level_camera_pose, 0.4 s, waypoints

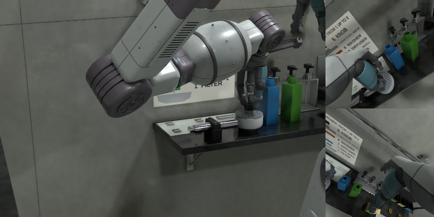R 440 260 1635, 0 100 0, -38 0 92, 119, tips 21 -14 152, 30 130 154, 6 130 155. L 247 439 1518, 0 100 1, 27 1 -96, 32, tips 25 -32 153, 34 -84 154, 9 -84 154. Camera 532, -1 29 96, 100 2 0
R610565659500600500462500592119t500500500i500500500m500500500 L562610629500600501527501404032t500500500i500500500m500500500

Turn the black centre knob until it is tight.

L554610635500600501527501404032t495499500i499500500
